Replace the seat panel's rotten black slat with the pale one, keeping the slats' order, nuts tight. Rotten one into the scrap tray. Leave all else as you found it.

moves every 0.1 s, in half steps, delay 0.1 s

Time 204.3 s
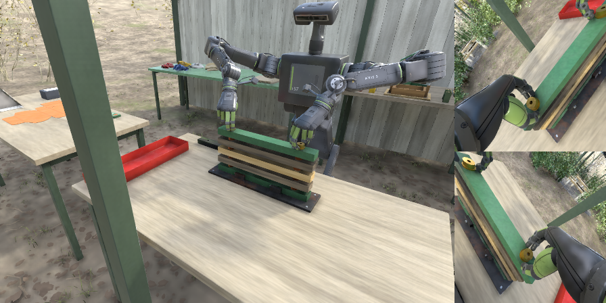C527 R504595503501600500492500400036t515521624i524573625m507572625r490540565l479539560e484527597 L565595460500600501581500558036t515478624i524428625m506427626r490460566l479461560e662532469

R501498501499430499500 L501498501500430500500
R501500504499428499500 L500498503500430500500
R503498503499424499500 L500498503500424500500e428482502
R503498503499414499500 L500498503500416500500
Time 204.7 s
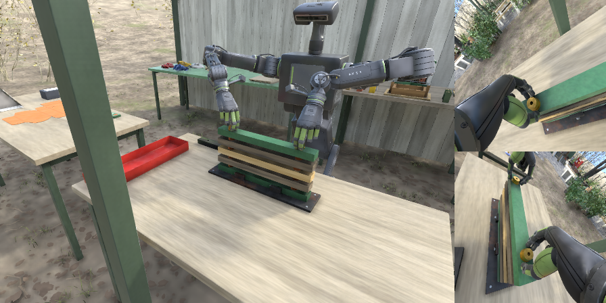C527 R503595503500600501543500410036t515521624i524573625m507572625r490540565l479539560e481537598 L565596459499600501541500591036t515478624i524428625m506427626r490460566l479461560e652529468

R503498500499408499500 L500498500500410500500e410486509
R503498500499398499500 L500498500501398499500
R503498500499388499500e533518398 L501498501501388499500
R504498502499384499500 L503500503501386499500e404504523
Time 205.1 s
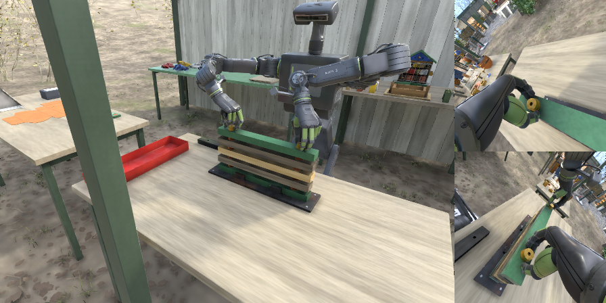C527 R503595503501600501592500460036t515521624i524573625m507572625r490540565l479539560e483545585 L565595459499600500470499595036t515478624i524428625m506427626r490460566l479461560e634526470

R506496500499390501500 L503498503499392499500e414492531
R504496502499420501500 L501496501499420499500e441492525
R504498504501452501500t500505500i500496500m500496500 L501496501500454500500t500496500i500505500m500506499e465496516
R503498503501476501500 L503498503500478500500
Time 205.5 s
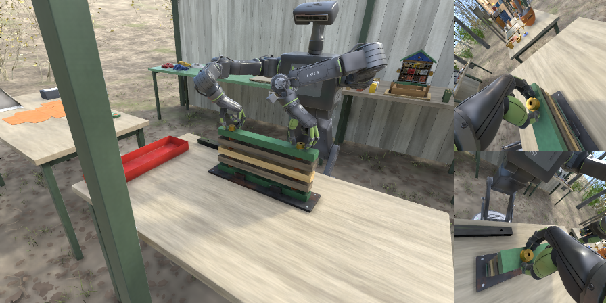C527 R503595503501600500596499528036t515521624i524573625m507572625r490540565l479539560e492546565 L564596459500600500416500554035t515478624i524428625m506428626r490460566l479461560e617526475

Ri500495500m500496500 Li500505500m500505500
Rt500504500i500495500m500496500 Lt500497500i500505500m500504500
Rm500496500 Lt500497500i500504500m500504500
Rt500504500i500496500m500496500 Li500501500m500501500
